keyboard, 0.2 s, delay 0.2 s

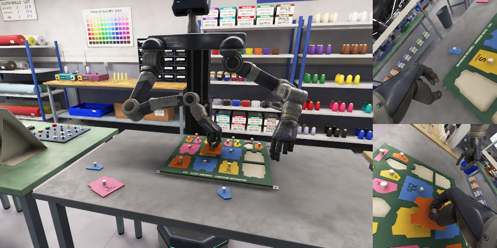R 122 442 973, 0 100 1, 82 1 -58, 4, tips 14 35 124, 23 54 125, 6 54 125, -10 42 58, -22 41 53. L 339 395 762, 0 100 0, 57 0 82, 22, tips 15 -28 125, 24 -65 125, 6 -66 126, -10 -40 66, -22 -39 59. Base. Camera 513, 0 33 94, 100 1 0

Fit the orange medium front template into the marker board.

R> x4 L> x1 B -9 50 0.0
